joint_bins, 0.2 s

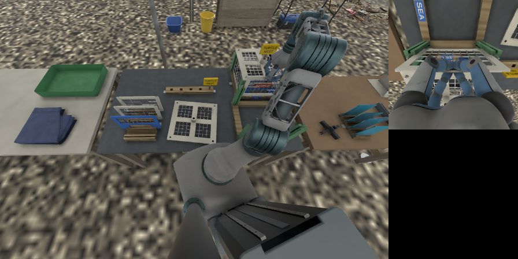R joints 82 -38 30 76 0 74 -69, 407 -475 998, 0 0 -100, 90 43 0, 7, tips 0 -11 156, 11 0 156, 0 14 156, -14 0 156. Torso joints 583. Base. Camera -2 141 1534, 41 -15 -90, -34 -94 0

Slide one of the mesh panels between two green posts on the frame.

130 125 135 141 128 108 128 0 128 128 128 128 128 128 128 128 128 128 128 128 128 128 128 128
